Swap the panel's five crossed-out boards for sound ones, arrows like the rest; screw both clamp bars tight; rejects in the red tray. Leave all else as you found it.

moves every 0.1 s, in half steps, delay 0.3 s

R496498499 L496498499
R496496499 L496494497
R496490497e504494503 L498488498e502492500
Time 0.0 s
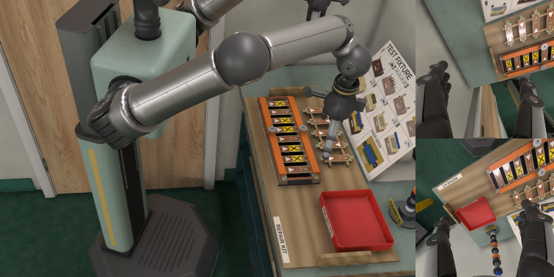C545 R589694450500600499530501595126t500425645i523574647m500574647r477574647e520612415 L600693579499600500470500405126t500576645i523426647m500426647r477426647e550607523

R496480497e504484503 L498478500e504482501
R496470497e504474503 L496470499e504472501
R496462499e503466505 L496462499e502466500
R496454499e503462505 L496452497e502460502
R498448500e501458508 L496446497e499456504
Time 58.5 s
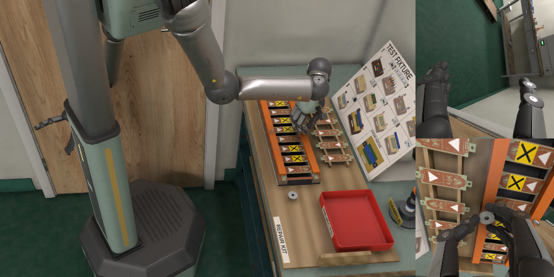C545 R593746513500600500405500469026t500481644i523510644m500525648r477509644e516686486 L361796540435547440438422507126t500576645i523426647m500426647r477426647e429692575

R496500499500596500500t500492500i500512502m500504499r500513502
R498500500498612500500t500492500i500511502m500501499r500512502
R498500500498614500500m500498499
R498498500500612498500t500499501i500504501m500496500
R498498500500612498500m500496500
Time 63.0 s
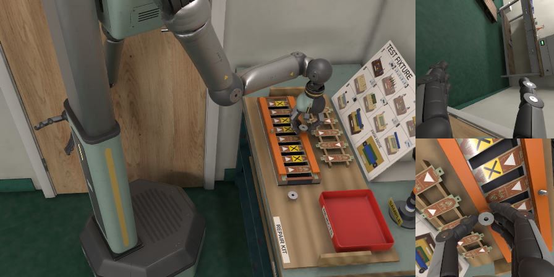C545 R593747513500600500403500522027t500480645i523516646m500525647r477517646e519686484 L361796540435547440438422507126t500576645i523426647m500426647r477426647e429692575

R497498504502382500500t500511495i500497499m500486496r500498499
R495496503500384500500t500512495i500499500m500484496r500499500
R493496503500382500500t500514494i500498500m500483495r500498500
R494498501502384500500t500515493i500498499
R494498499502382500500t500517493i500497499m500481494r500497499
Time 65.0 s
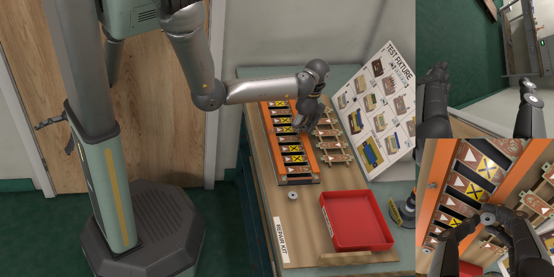C545 R591747512500600500558500581023t500484644i523506643m500525647r477507643e509689484 L361796540435547440438422507126t500576645i523426647m500426647r477426647e430692575

R504498501500382502500
R504498501500382502500e525490505
R502496502500382500500e512496500
R502496502500384500500t500514495i500500501m500479494e506498499
R502498502500382500500e504498499
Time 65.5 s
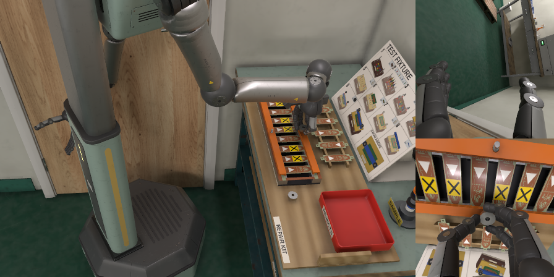C545 R593746512500600500453500588023t500484644i523506643m500525647r477507643e516686486 L361796540435547440438422507126t500576645i523426647m500426647r477426647e430692575

R499498504500384500500t500513495i500501501r500500501e504498499
R497498504500384500500t500511495m500482495r500501501e502498498
R497498504500382500500t500509496i500502500m500483495r500502501e502500500
R496498501500390500500t500508497i500503501m500484496r500503501e502500500
R496498499500432500500t500507497m500485496
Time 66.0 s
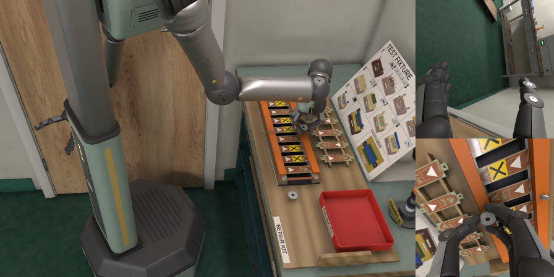C545 R593746513500600500400500497023t500484644i523507644m500525648r477508643e518686486 L361796540435547440438422507126t500576645i523426647m500426647r477426647e429692575

R498498500500476500500m500483495
Rt500507498i500502501m500484496r500502501
Rt500504499i500503501m500486496r500503501
Rt500502500m500490498
R498498498500502500500t500501500i500499500m500497500r500500499
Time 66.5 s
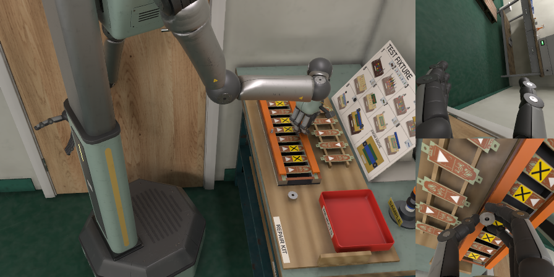C545 R593746514500600500422500438024t500482645i523510645m500524648r477511645e518686487 L361796540435547440438422507126t500576645i523426647m500426647r477426647e429692575

R497498495500504500500t500500499m500501500r500498499
R495500495500506500500t500500499i500499499r500499499
R493500494500510500500t500500499i500501499m500501499
R493498496500518500500i500502500m500502500r500502501
R495498497498530498500t500499499i500504500m500504500r500504500
R496500497498564498500t500495499i500510501m500506500r500510501
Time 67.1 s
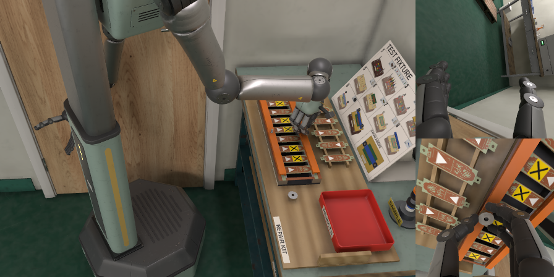C545 R593746513500600500419500441027t500480645i523510645m500525648r477511644e517686487 L361796540435547440438422507126t500576645i523426647m500426647r477426647e429692575

R498500500500600500500t500493499i500512501m500504499r500511501
R498498502500614500500t500493500i500510502m500501499r500510502
R498498502500616498500t500497500i500507501m500499499
R498498502500618498500m500497500
R498498500500616498500t500501500m500497500
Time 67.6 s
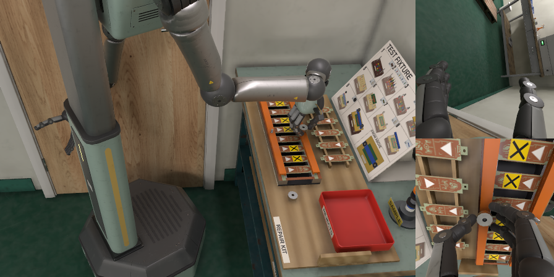C545 R592746513500600500400500497038t500474645i523520645m500530647r477521645e513688485 L361796540435547440438422507126t500576645i523426647m500426647r477426647e429692575

R498498500498616498500m500497500r500501500
R498500498498618498500
R500498500500616498500
R500498500500616498500
R498498498500616500500
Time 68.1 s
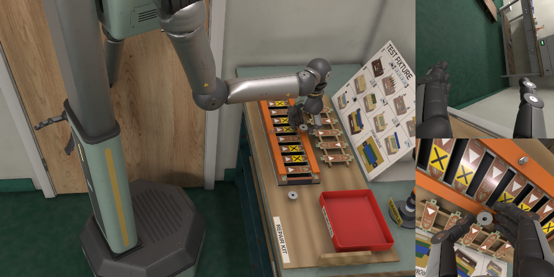C545 R592746513500600500453500588036t500472645i523525646m500526647r477525646e508689482 L361796540435547440438422507126t500576645i523426647m500426647r477426647e429692575

R498500498500616500500
R498498500500614498500
R498498500498616498500
R498498500498616498500
R500498500500616498500
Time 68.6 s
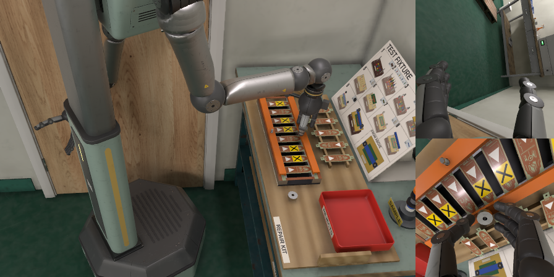C545 R592746513500600500559500581036t500473645i523525646m500526647r477525646e507690481 L361796540435547440438422507126t500576645i523426647m500426647r477426647e429692575

R500498500500618498500
R498498498500616500500
R496500497500616500500
R498498500500616500500e527492506
R498498500498616498500
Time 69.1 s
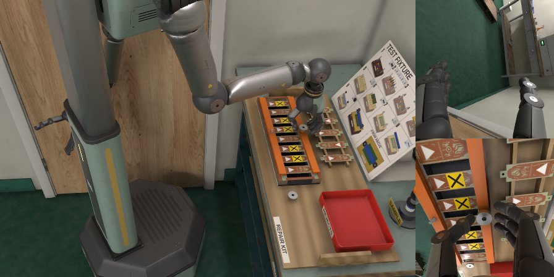C545 R592746513500600500598500483036t500473645i523525646m500526647r477525646e510689480 L361796540435547440438422507126t500576645i523426647m500426647r477426647e429692575

R498500498498616500500
R498500498500614500500
R498498500500616498500e519492508
R498498500498616498500e508496502
R498498498498618500500e502498498
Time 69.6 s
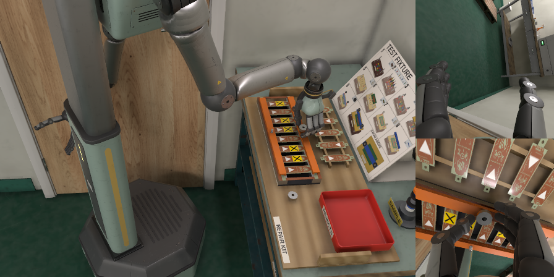C545 R592747513500600500527500404036t500473645i523525646m500526647r477525646e517687482 L361796540435547440438422507126t500576645i523426647m500426647r477426647e430692575

R498498500500616500500e502498500
R496498499500616498500e500500502
R498498502500618498500e500500502
R498498500500614500500e502500502
R498498500500618500500e507498504
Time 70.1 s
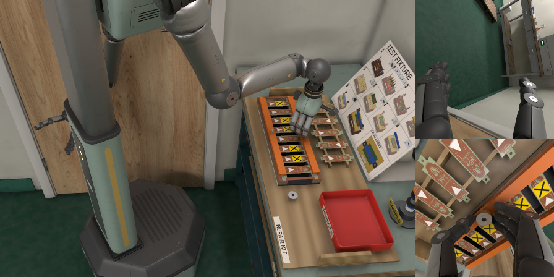C545 R592747513500600500426500433036t500473645i523525646m500526647r477525646e517687482 L361796540435547440438422507126t500576645i523426647m500426647r477426647e429692575

R498498500500610498500
R498498500500566498500e507496506
R500498500500524500500
hold
hold
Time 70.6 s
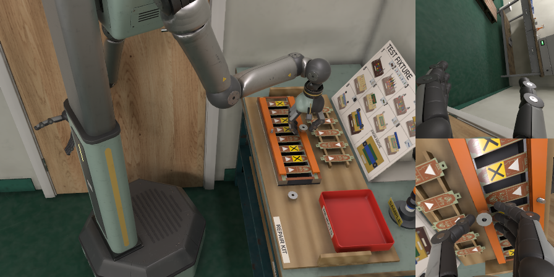C545 R592746513501600500405500530036t500473645i523525646m500526647r477525646e519686483 L361796540435547440438422507126t500576645i523426647m500426647r477426647e429692575

R500500498500496500500t500501500i500499500m500498500r500499500
R502500498500494500500t500505500i500496500m500494500r500495500
R502498498500492500500t500508500i500492500m500491500r500492500
R503498496500490500500t500510500i500491500m500495500r500495500
R503498496500484500500t500504500i500496500m500500499r500495500
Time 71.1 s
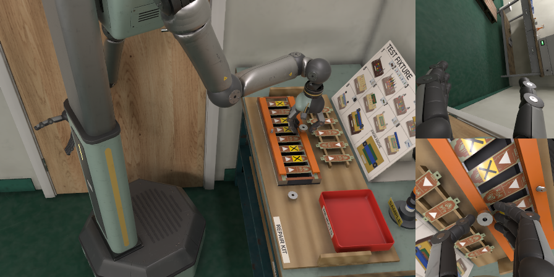C545 R592747513500600500406500533034t500473645i523525646m500525647r477525646e519686484 L361796540435547440438422507126t500576645i523426647m500426647r477426647e429692575

R502498498500470500500t500504500i500496500m500500499r500496500
R500498500500436500500t500505498i500498499m500492498r500497499
R500498502500402500500t500513495i500494498m500487497r500494498
R498498502500384500500t500519491i500492496m500484495r500492496
R498498502500382500500i500493497r500493497
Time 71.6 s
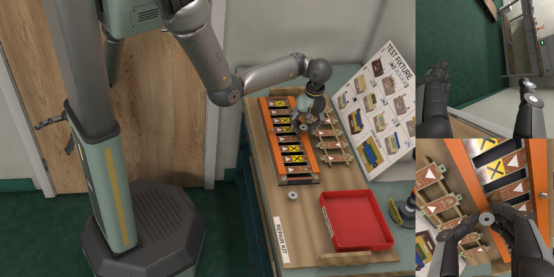C545 R593746513500600500401500512026t500481645i523517646m500525647r477517646e518686483 L361796540435547440438422507126t500576645i523426647m500426647r477426647e429692575

R496498501502382500500i500495498m500482495r500494498
R494498501502382500500t500516493i500497500
R492498498502384500500r500498500
R494498499500384500500t500516493
R495498497500384500500m500481495
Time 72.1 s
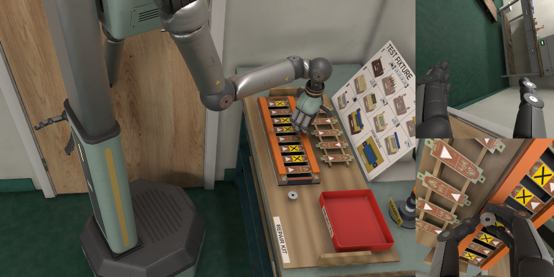C545 R593747514500600500443500418023t500484643i523508643m500525647r477508643e512688481 L361796540435547440438422507126t500576645i523426647m500426647r477426647e429692575

R495498495502382502500
R495498495502382502500
R495498495502386500500
R497498493502384500500
R497498493502382502500
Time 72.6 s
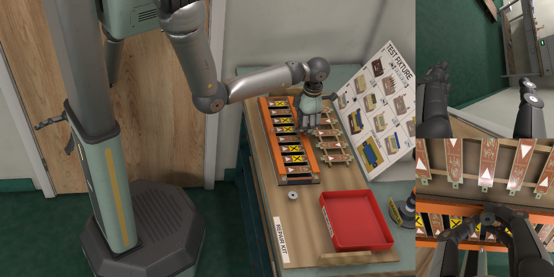C545 R591746514500600499549500413023t500484644i523507643m500524648r477507643e508690480 L361796540435547440438422507126t500576645i523426647m500426647r477426647e429692575

R499498494502382502500
R501498494502382502500t500515494
R501498494500382502500
R501498494500384502500
R503498495502384502500e521494517
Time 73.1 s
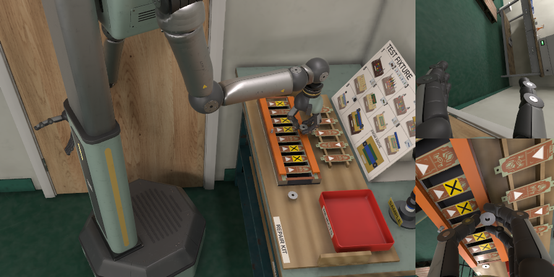C545 R591746513500600500600500505023t500484644i523507643m500524648r477507643e506690481 L361796540435547440438422507126t500576645i523426647m500426647r477426647e429692575

R503498496502384502500t500514495i500501501r500501501
R505498497500384502500t500513495m500482495
R504498499500386502500t500512495i500501501r500501501
R504498499500384502500t500511495i500501500m500484495r500501500
R504498501500384502500t500510496i500502500r500502500
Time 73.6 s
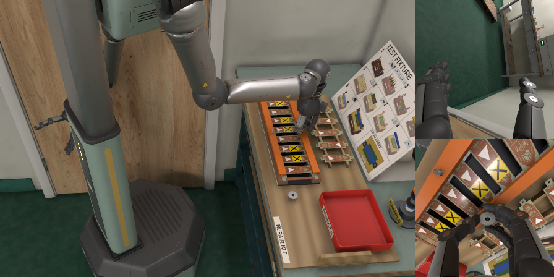C545 R591746512501600500539500592023t500484644i523507643m500524648r477507643e511688484 L361796540435547440438422507126t500576645i523426647m500426647r477426647e429692575

R502498500500384502500t500509497m500485496r500502501e523492507
R502498502500384502500i500502501m500484496e512496502
R502498502500382502500t500510496i500501500m500483495e506498499
R500498502500382500500e505498497
R500498502500384500500e502500498
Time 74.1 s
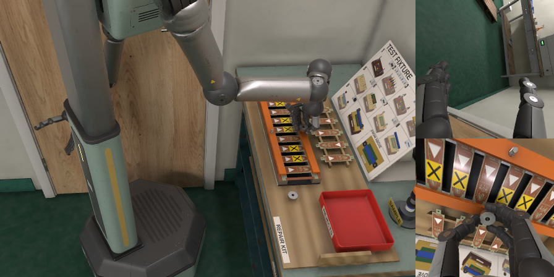C545 R593746512500600500435500576023t500484644i523509644m500525648r477510644e517686486 L361796540435547440438422507126t500576645i523426647m500426647r477426647e430692575

R499498504500382500500e502500500
R497498504500382500500e502500500
R498498502500390500500t500511496i500499500r500499499e502498500
R498498500500432500500
hold
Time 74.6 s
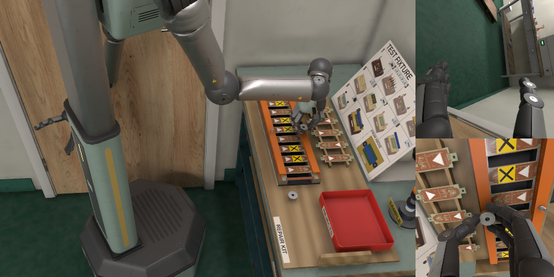C545 R593746513500600500403500475023t500484644i523510644m500524648r477510645e517686486 L361796540435547440438422507126t500576645i523426647m500426647r477426647e430692574

R498498498
R498498498500500500500
hold
Rt500508497m500487497
R495498497500502500500t500503499m500496499
R493498494500504500500t500499500m500501500
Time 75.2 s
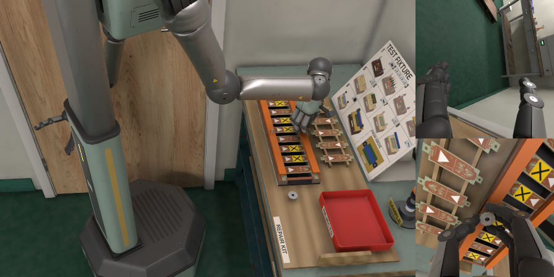C545 R593746514500600500422500438023t500484645i523509644m500524648r477509644e518686487 L361796540435547440438422507126t500576645i523426647m500426647r477426647e430692574

R493500494500508500500i500501500r500501500
R491500494500510500500t500500499i500502500m500502500r500502500
R493498494500518500500m500502500
R495500497500532500500t500500499i500504500m500504500r500504500
R496500499500566500500t500496499i500510501m500506499r500510501
R496500499498600500500t500494499i500512502m500504499r500512502
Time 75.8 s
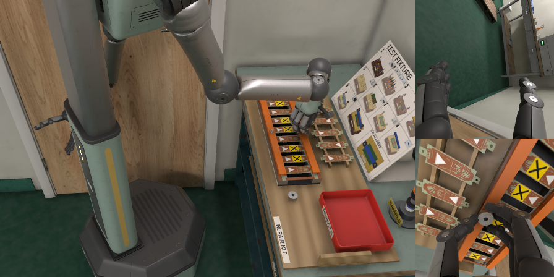C545 R592746513500600500418500443029t500479645i523510644m500525648r477510644e516687487 L361796540435547440438422507126t500576645i523426647m500426647r477426647e430692574

R496498499498614498500t500493499i500511502m500501499r500511502
R498498500500616498500m500498500
R500498502500616498500t500499500i500504501m500497500r500504501
R498500502500616498500t500501501m500497500
R498500500500616498500m500497500
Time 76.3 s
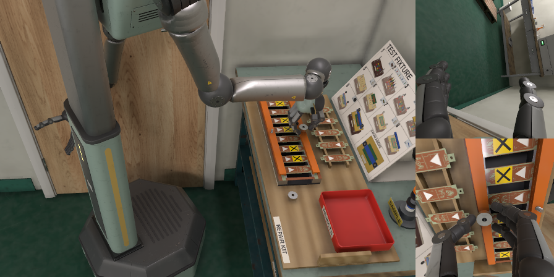C545 R592746513500600500402500519040t500473644i523522646m500530647r477522646e511688485 L361796540435547440438422507126t500576645i523426647m500426647r477426647e430692574

R498498500500616498500
R500498500498614500500
R500498498498616500500
R498498498500616498500
R498498500500616498500
